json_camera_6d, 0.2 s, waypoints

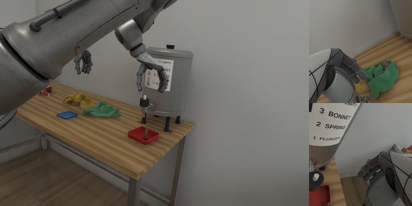R -17 -61 769, -10 95 29, 96 1 27, 70, tips 12 8 134, 25 94 136, 7 94 136, -11 94 131. L -361 -162 940, -10 95 29, -36 24 -90, 36, tips 14 -25 134, 25 -76 135, 6 -77 135, -11 -77 131. Camera 1226, 10 -95 -29
{"right": {"position": [-0.017, -0.061, 0.769], "rotation": [-0.256, -0.308, 0.916, 0.962, 0.014, 0.274], "gripper": 0.070, "thumb": [0.012, 0.008, 0.134], "index": [0.025, 0.094, 0.136], "middle": [0.007, 0.094, 0.136], "ring": [-0.011, 0.094, 0.131]}, "left": {"position": [-0.361, -0.162, 0.940], "rotation": [0.928, 0.195, -0.316, -0.357, 0.236, -0.904], "gripper": 0.036, "thumb": [0.014, -0.025, 0.134], "index": [0.025, -0.076, 0.135], "middle": [0.006, -0.077, 0.135], "ring": [-0.011, -0.077, 0.131]}}

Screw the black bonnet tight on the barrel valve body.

{"right": {"position": [-0.017, -0.061, 0.768], "rotation": [-0.259, -0.306, 0.916, 0.961, 0.015, 0.277], "gripper": 0.070, "thumb": [0.011, 0.009, 0.134], "index": [0.025, 0.094, 0.136], "middle": [0.007, 0.094, 0.136], "ring": [-0.011, 0.093, 0.131]}, "left": {"position": [-0.362, -0.161, 0.940], "rotation": [0.926, 0.198, -0.323, -0.364, 0.233, -0.902], "gripper": 0.036, "thumb": [0.015, -0.025, 0.134], "index": [0.025, -0.076, 0.135], "middle": [0.006, -0.077, 0.135], "ring": [-0.011, -0.077, 0.131]}}
